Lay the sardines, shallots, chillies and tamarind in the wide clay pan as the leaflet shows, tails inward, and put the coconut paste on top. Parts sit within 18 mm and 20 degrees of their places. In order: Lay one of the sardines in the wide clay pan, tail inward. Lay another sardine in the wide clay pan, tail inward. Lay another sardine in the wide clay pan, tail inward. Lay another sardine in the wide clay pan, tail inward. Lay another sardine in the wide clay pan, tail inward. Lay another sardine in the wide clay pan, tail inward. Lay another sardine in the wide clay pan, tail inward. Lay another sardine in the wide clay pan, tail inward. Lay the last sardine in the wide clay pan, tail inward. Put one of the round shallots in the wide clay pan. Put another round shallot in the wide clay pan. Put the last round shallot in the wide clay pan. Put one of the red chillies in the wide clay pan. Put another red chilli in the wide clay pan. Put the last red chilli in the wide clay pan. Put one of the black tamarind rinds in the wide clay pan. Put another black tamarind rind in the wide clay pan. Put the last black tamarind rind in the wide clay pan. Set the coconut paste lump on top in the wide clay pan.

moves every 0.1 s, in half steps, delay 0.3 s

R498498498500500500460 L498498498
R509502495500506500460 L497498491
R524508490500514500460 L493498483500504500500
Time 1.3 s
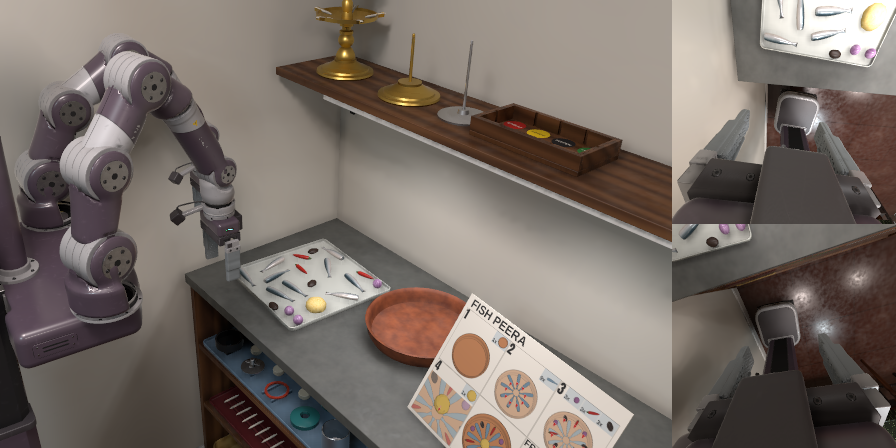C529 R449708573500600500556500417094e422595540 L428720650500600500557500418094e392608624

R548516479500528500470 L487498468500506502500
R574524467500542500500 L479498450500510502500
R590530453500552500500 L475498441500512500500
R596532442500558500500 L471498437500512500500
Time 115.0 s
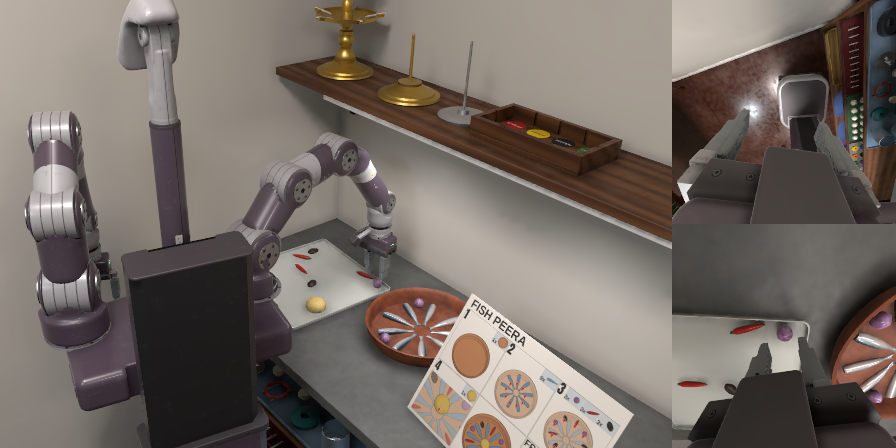C529 R541771666500600500576500435040e508664629 L366752595500600500598500521094e372631566

R500508498
R500520498
R500528498
R500528498
R498524498
R498520498
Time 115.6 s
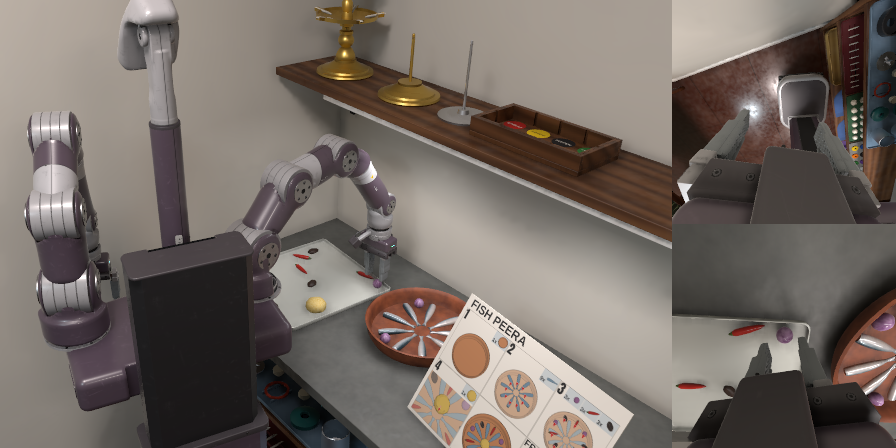C529 R541773666500600500576500435040e508666629 L366752594500600500598500521094e372631566

R498512498
R500506498
hold
hold
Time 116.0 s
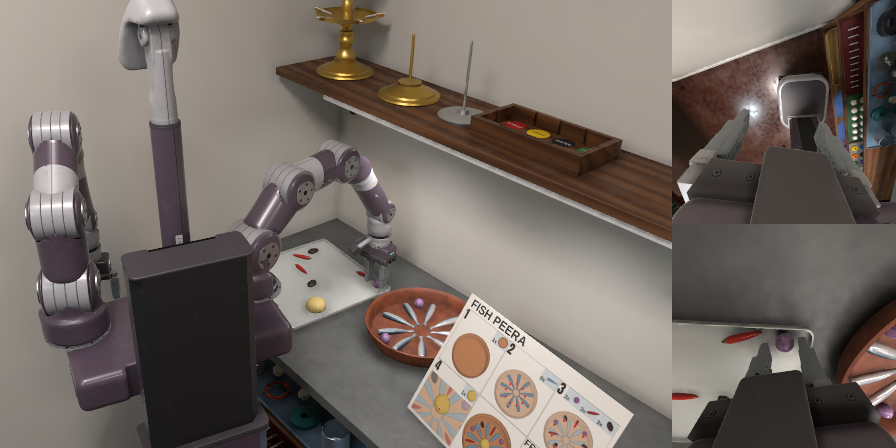C529 R541778666500600500576500435040e510669630 L366752595500600500598500521094e372631566

R498498498500500500484
hold
hold
hold
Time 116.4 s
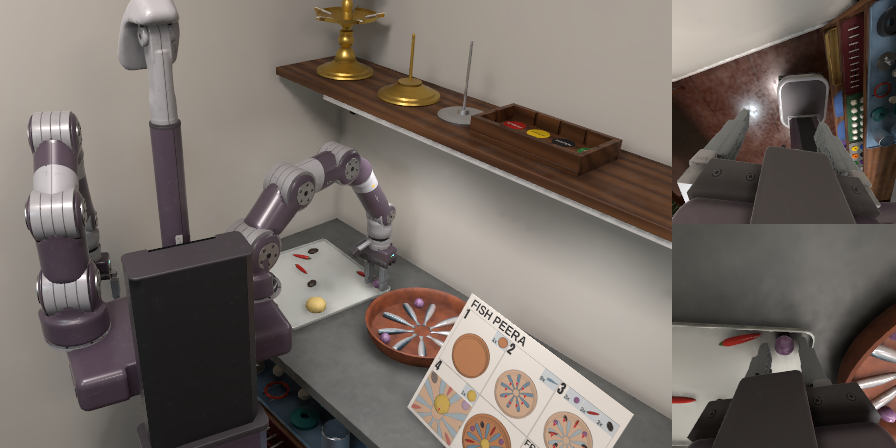C529 R541779666500600500576500435040e510670630 L366752595500600500598500521094e372631566

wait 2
R500478498
R503456494500498500500
R518432475500486500500
R537424447500468500500
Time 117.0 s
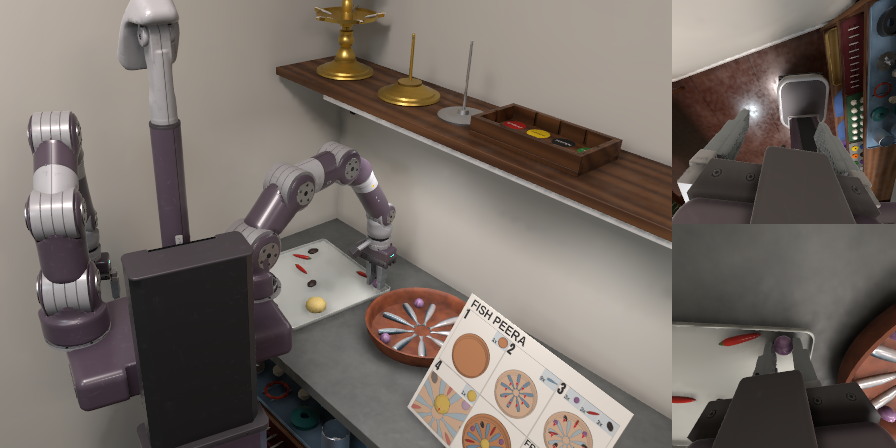C529 R541779666500600500576500435026e510670630 L366752595500600500598500521094e372631566

R559440420500448500500
R572464404500432502500
R577484399500422502500
R576494401500418500500
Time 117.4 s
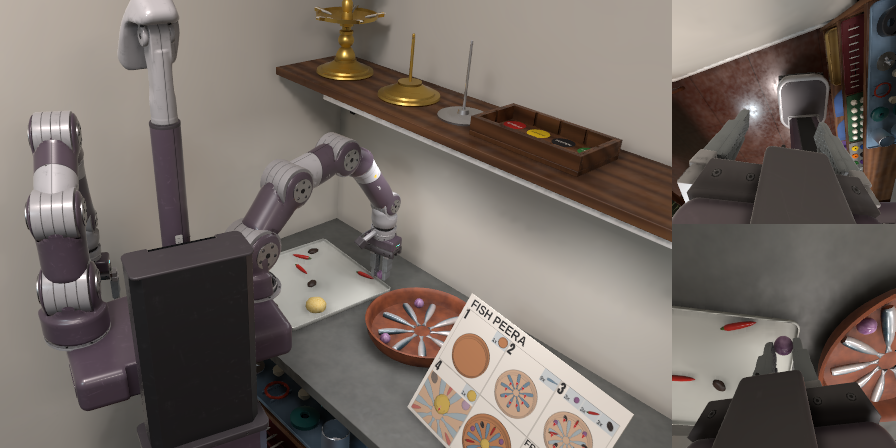C529 R545768661500600500583500444026e510661625 L366752595500600500598500521094e372631566

R572500402500416498500
R570500404500416498500
R572498404498416498500
R574498402498418498500
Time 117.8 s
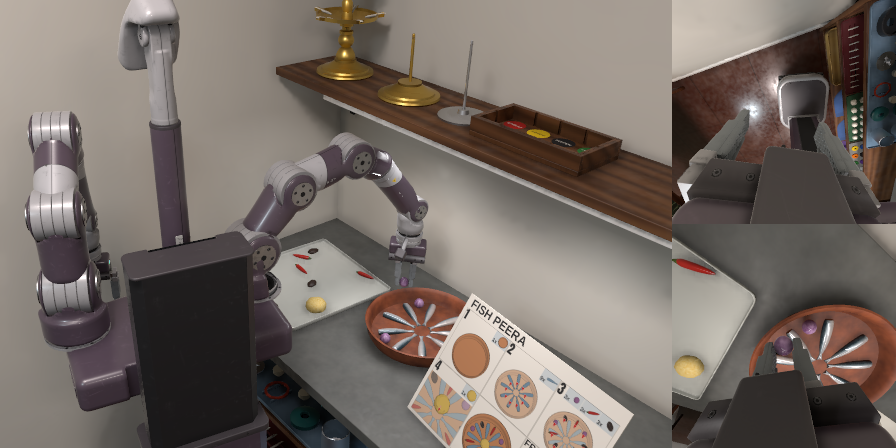C529 R560763641499600501600501492026e518659613 L366752594500600500598500521094e372631566

R577500399500420498500
R575504396500426498500
R567508407500442498500
R555514424498458498500
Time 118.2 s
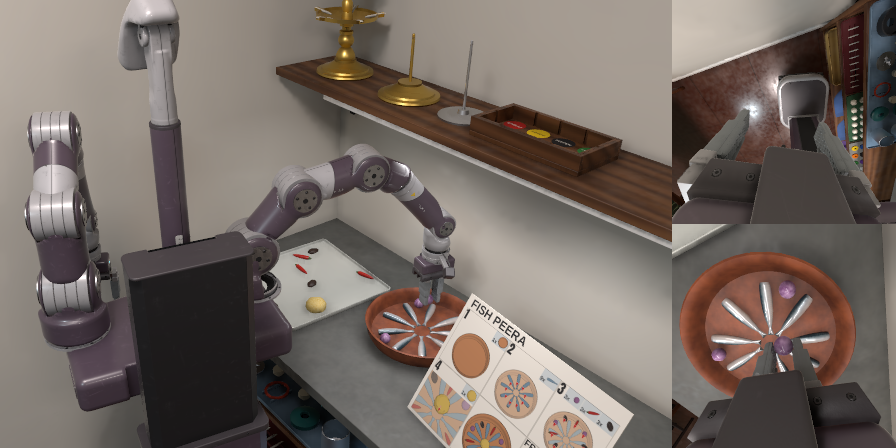C529 R575763622499600500587500550026e526661602 L366752594500600500598500521094e372631566

R538516449498474498500
R523518471
R508512487
hold
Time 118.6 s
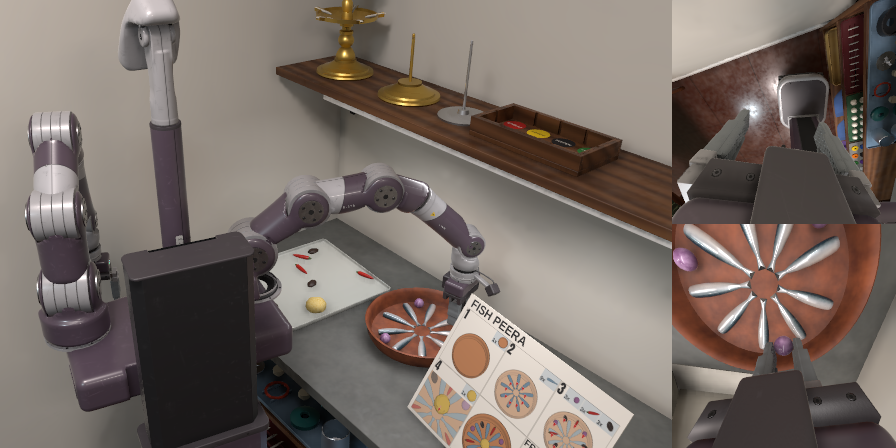C529 R589765603499600501559500581026e533668592 L366752594500600500598500521094e372631566

hold
hold
hold
hold
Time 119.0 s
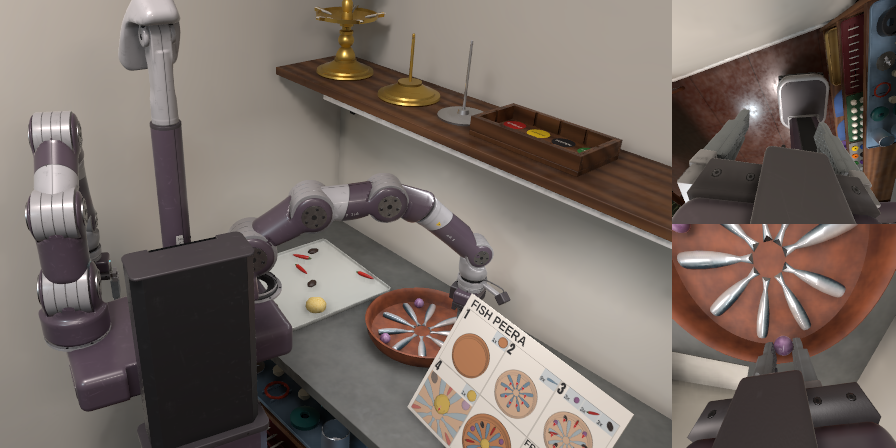C529 R592768599500600500554500584026e535672590 L366752594500600500598500521094e372631566

R498498500500498500500
R500498502
R500498502500500500500
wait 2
R498510500
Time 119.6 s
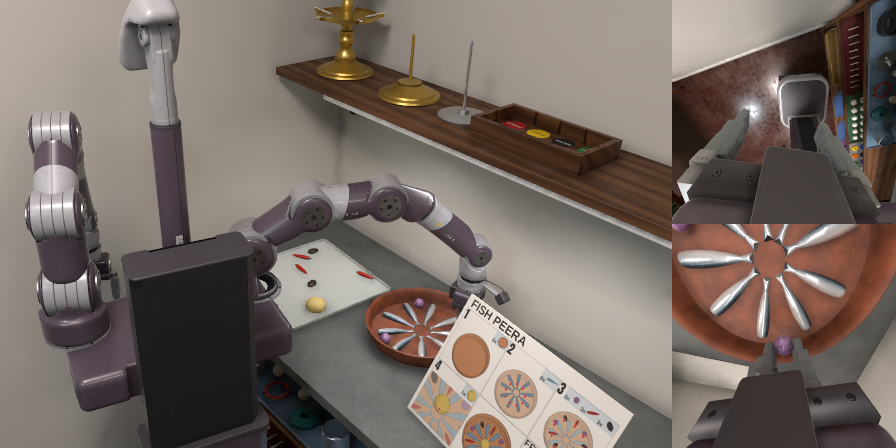C529 R592768599500600500554500584026e535672590 L366752594500600500598500521094e372631566

R498522500
R498532500
R500534500
R498532498
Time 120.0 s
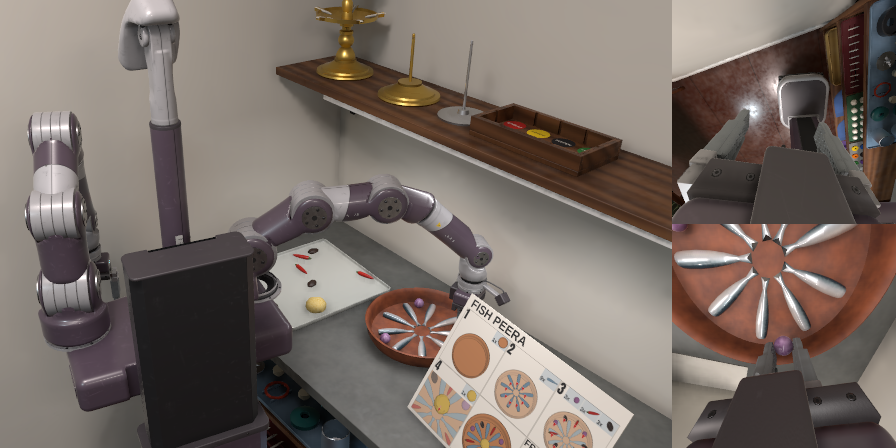C529 R592769599500600500554500584026e535672590 L366752594500600500598500521094e372631566

R498524498
R498516500
R498508500500500500504
hold
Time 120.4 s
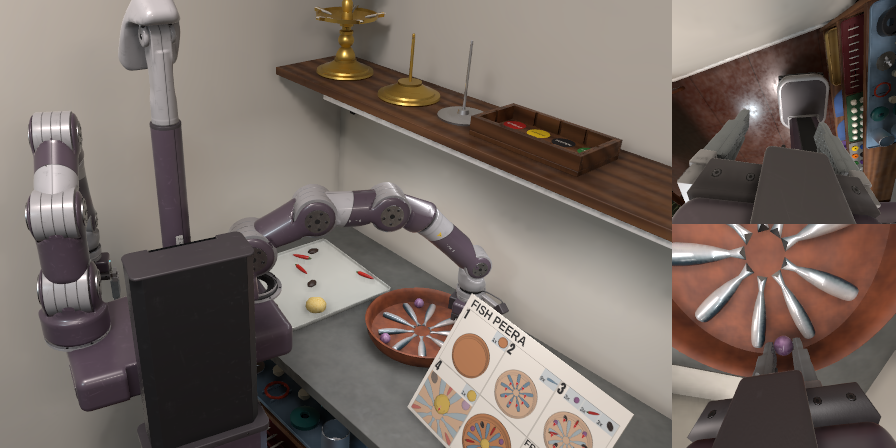C529 R592776599500600500554500584026e537678590 L366752594500600500598500521094e372631566

hold
hold
hold
hold
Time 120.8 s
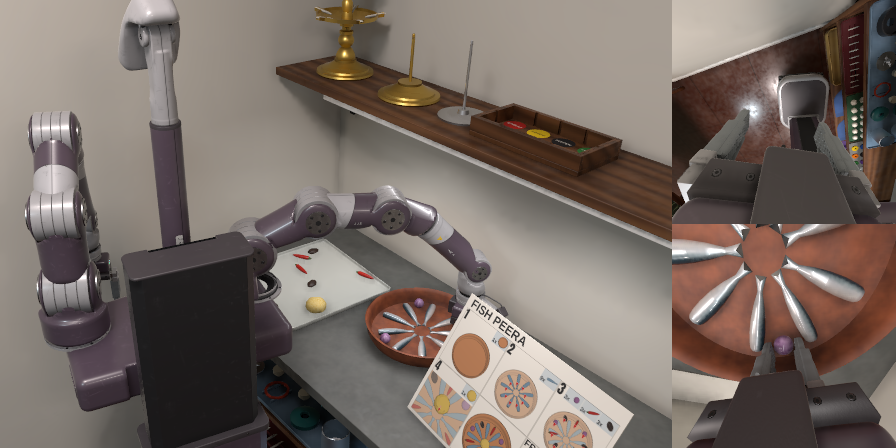C529 R592778599499600500554500584030e538680590 L366752594500600500598500521094e372631566

R498478502500500498500
R493456507
R475434529
R455430556500500500494
R434444583
R422470599500502502500
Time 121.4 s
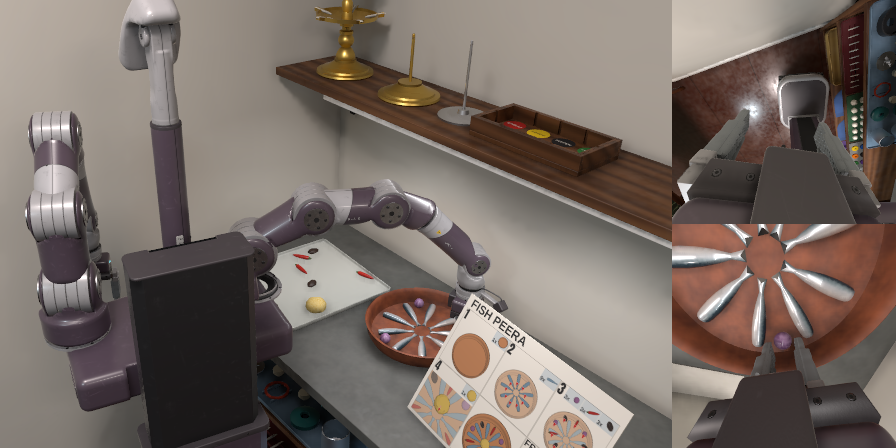C529 R592773600500600500554500584030e536676590 L366752594500600500598500521094e372631566

R417488606
R416496608502502502500
R414498610502502500500
R414498610500504500500
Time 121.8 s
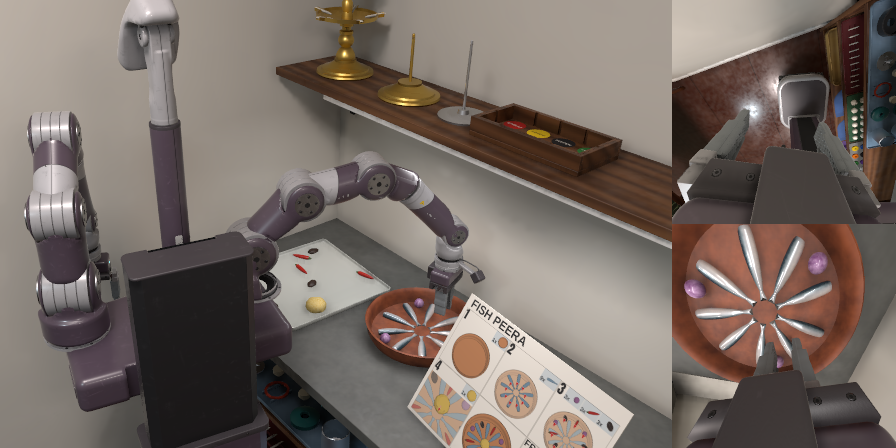C529 R578763617501600500555500584024e528663598 L366752594500600500598500521094e372631566

R412498608
R414498608502502502500
R416498608502502502500
R416500608
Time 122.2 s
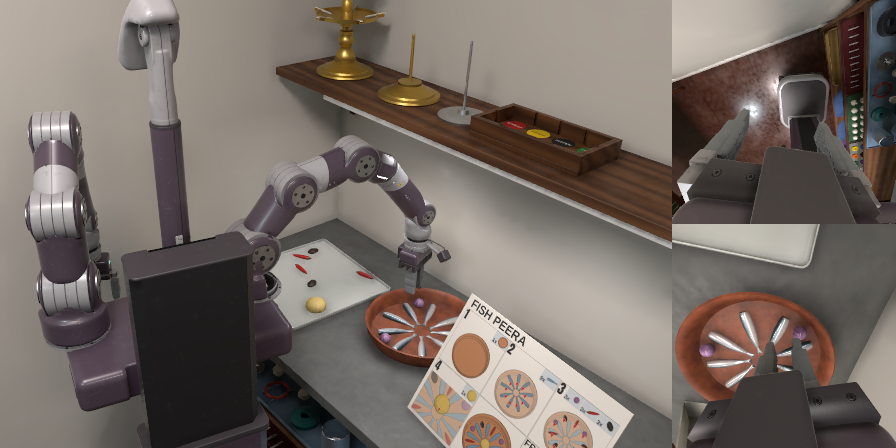C529 R561763640501600500556500583024e519659611 L366752594500600500598500521094e372631566

R416502608502502500500
R419508605502502500500
R429516590
R444524572
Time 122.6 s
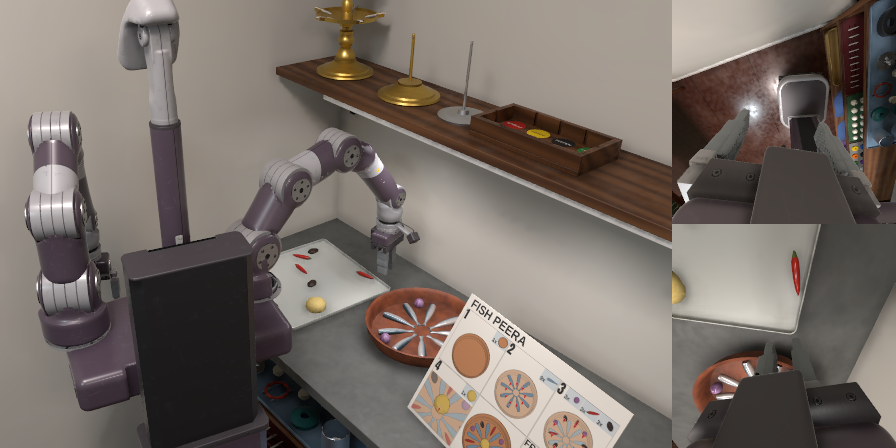C529 R544763662501600500557500582024e509659624 L366752595500600500598500521094e372631566

R463528545
R480528523
R493516507
hold
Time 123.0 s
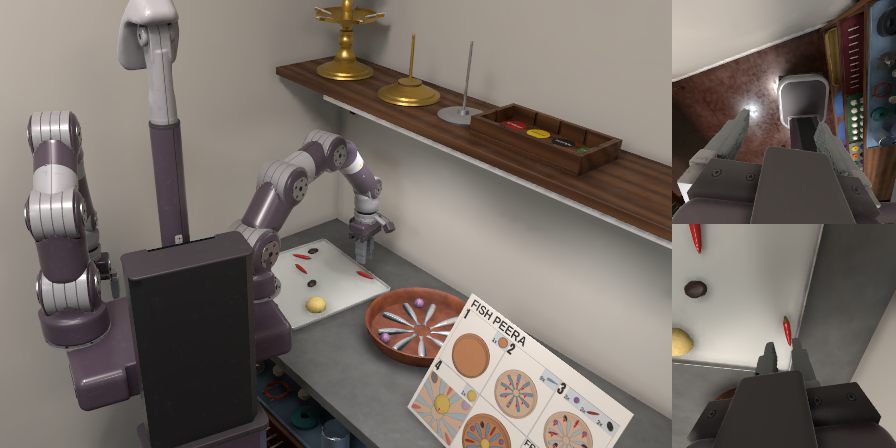C529 R531767680501600500558500581024e502664634 L366752595500600500598500521094e372631566

R498498498
hold
hold
hold
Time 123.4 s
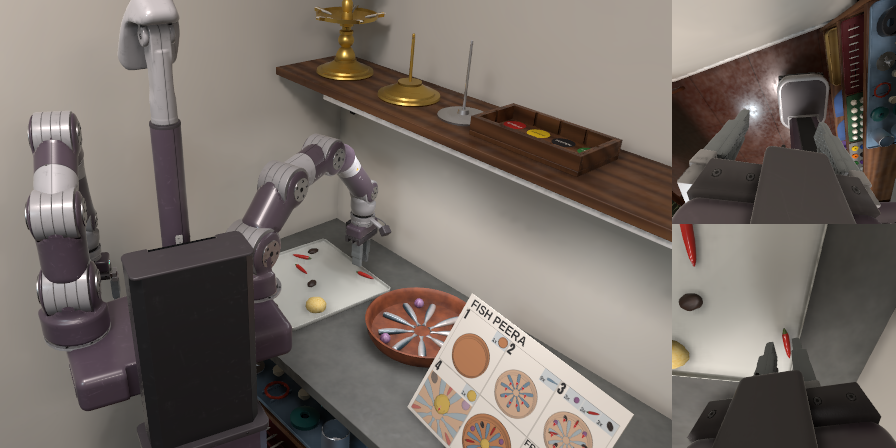C529 R530771682501600500558499581024e501668637 L366752595500600500598500521094e372631566

hold
hold
R501496496
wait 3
R503500496500502500483
R507504495500502502500
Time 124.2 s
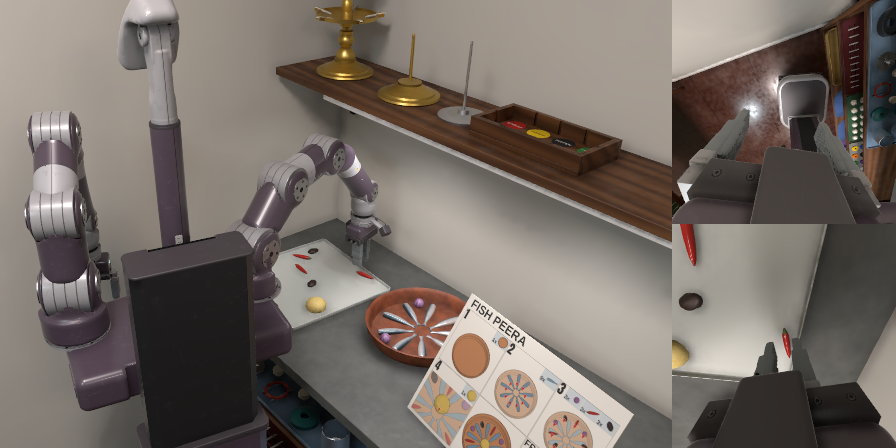C529 R530771681501600500558499581024e501668637 L366752595500600500598500521094e372631566

R509510493
R509514493
R507520495500502500500
R505522497
R501522496
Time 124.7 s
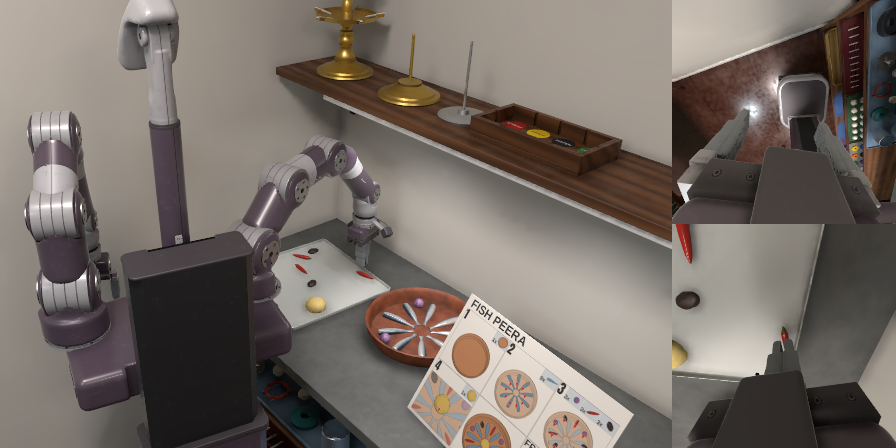C529 R531772681500600500559500581003e502669637 L366752595500600500598500521094e372631566

R500518498
R500512498
R498506498
hold
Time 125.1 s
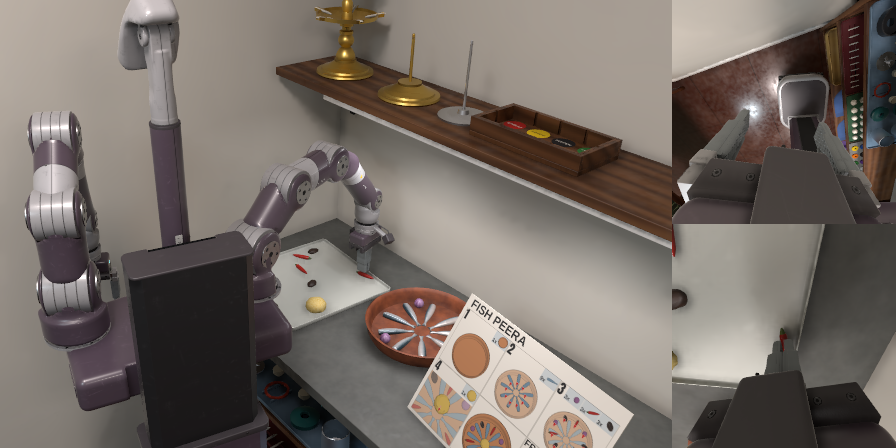C529 R532777680499600500560500580003e504673638 L366752595500600500598500521094e372631566

R498498498
hold
hold
hold
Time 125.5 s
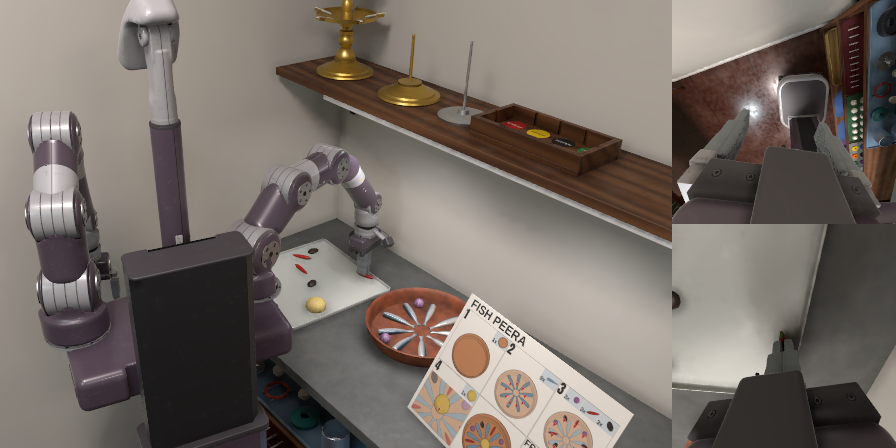C529 R532779680499600500559500580003e504674638 L366752595500600500598500521094e372631566

R498498498500498498500
hold
R498500498
hold
R496500499
R493500503
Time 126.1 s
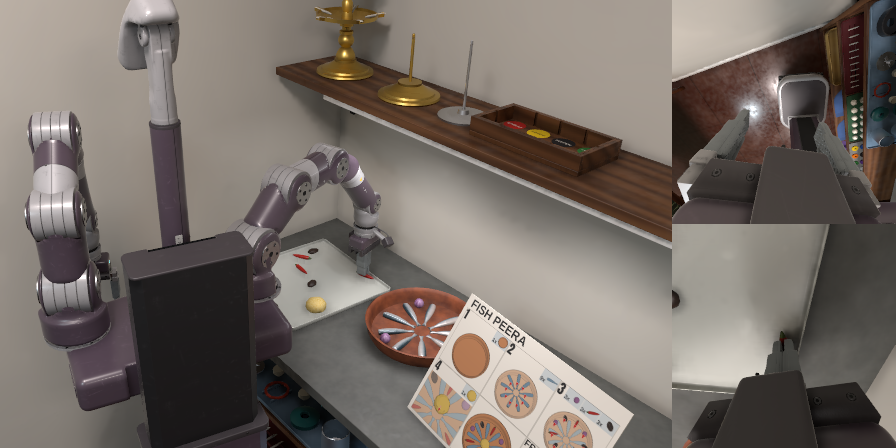C529 R532779680500600500559500581003e503674638 L366752595500600500598500521094e372631566

R489500506
R489500506
R489500504
R491500503
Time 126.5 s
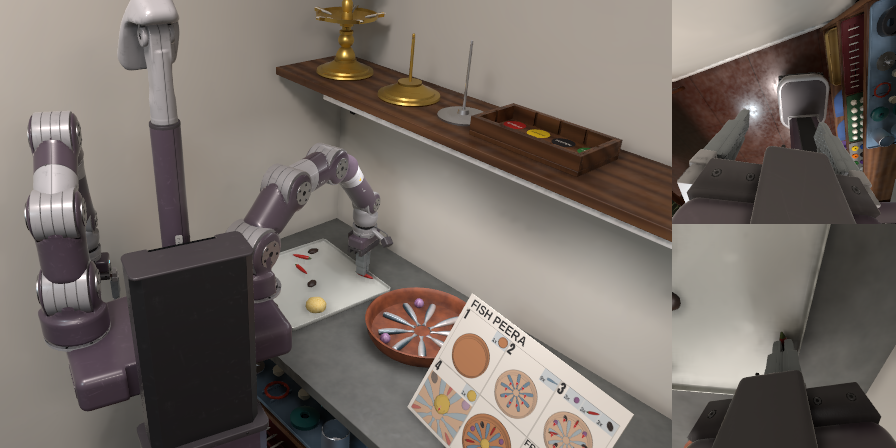C529 R532779681500600500559500581003e503674638 L366752595500600500598500521094e372631566

hold
hold
hold
R498478498
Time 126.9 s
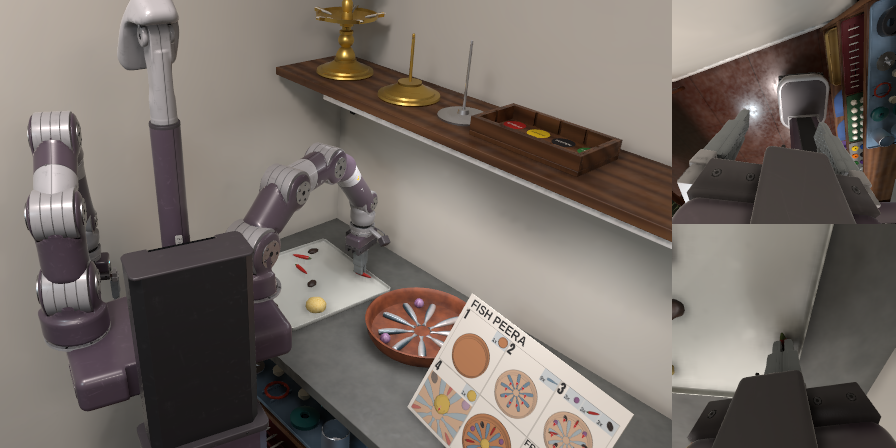C529 R530779682500600500559500581004e502674639 L366752595500600500598500521094e372631566

R496460499500500500520
R493454503
R489464504
R491478503
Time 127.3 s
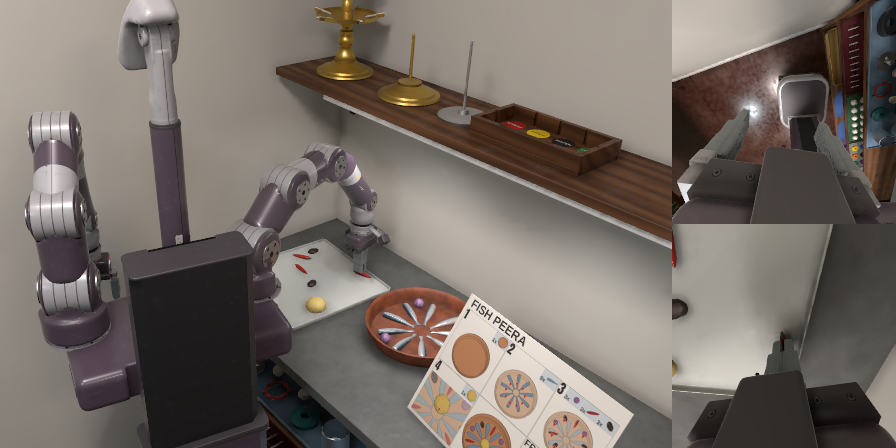C529 R530777682500600500559500581004e502674639 L366752595500600500598500521094e372631566

hold
hold
hold
hold
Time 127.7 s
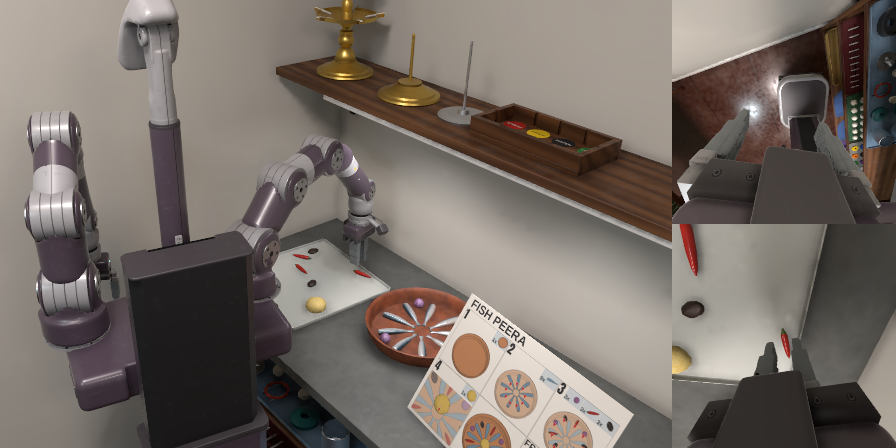C529 R528771683501600500559500581023e500669638 L366752595500600500598500521094e372631566

R498510498500498502497
R498522498
R500530498500498500500
R501532496
R499530496
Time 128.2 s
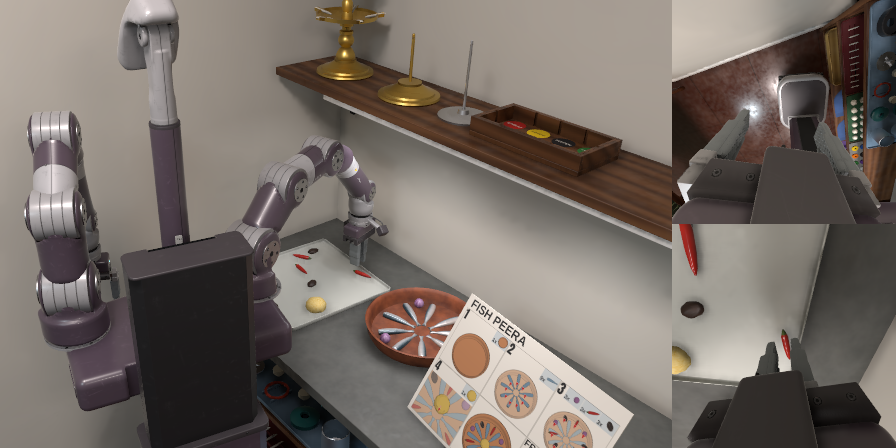C529 R528773683499600500558501581020e500669638 L366752595500600500598500521094e372631566

R498524498
R498514498
R498508498
hold
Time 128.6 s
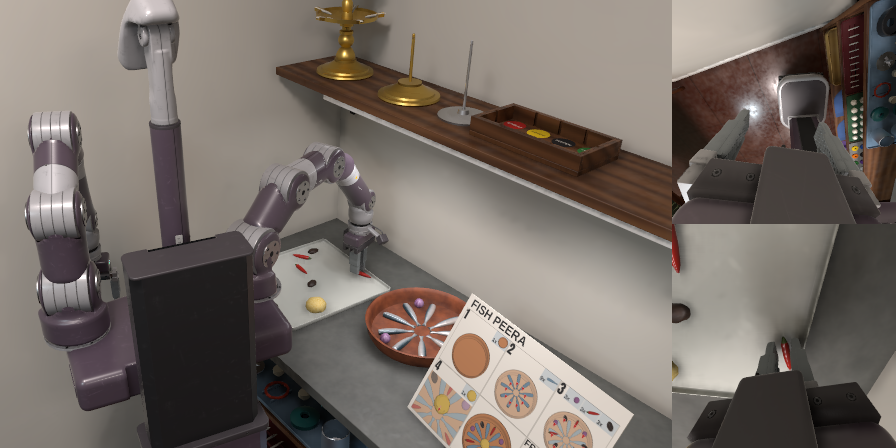C529 R528779683500600500558501582020e501674640 L366752595500600500598500521094e372631566

hold
R500496498502498500497
hold
R500498498500500500497
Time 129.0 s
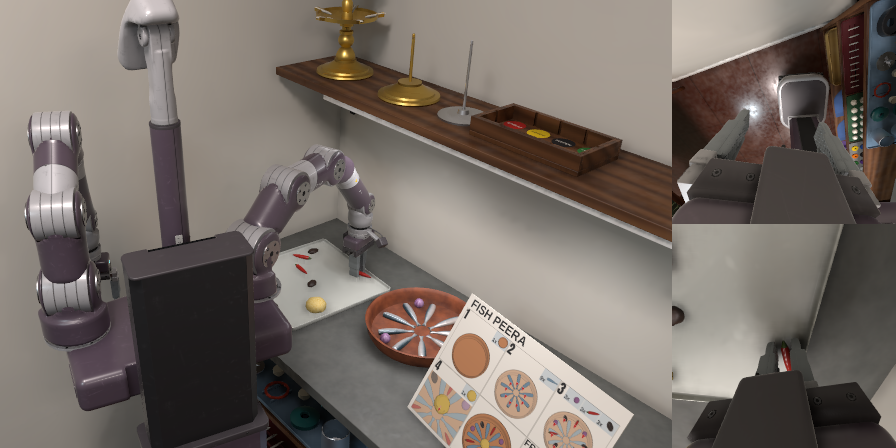C529 R528781683500600500558500582020e501676640 L366752595500600500598500521094e372631566

R498498498
R498498498500500500497
hold
R500498498500500500497
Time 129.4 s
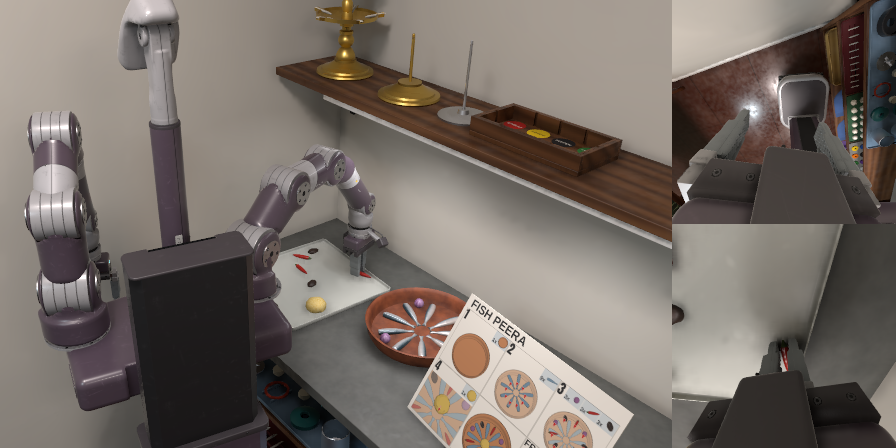C529 R528781683500600500557500582014e502676640 L366752595500600500598500521094e372631566

hold
hold
R498496498
hold
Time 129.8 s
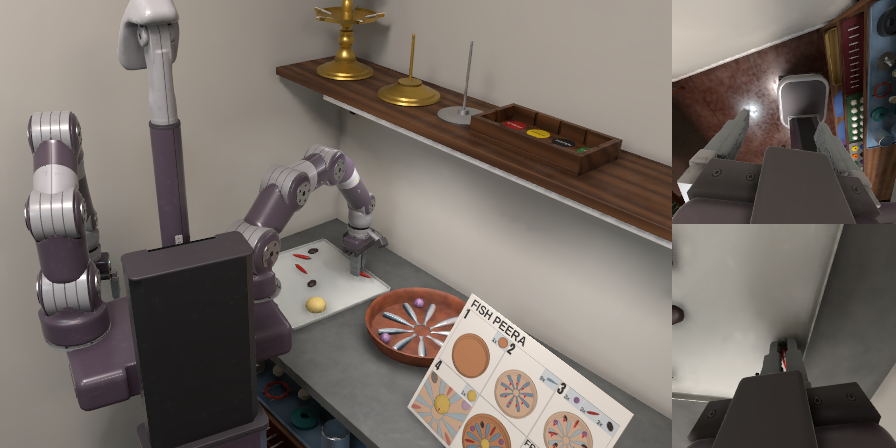C529 R528781683500600500557500582011e502676640 L366752595500600500598500521094e372631566

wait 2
R501480496
R501460494
R509434479500504498500
R519422458500508500500
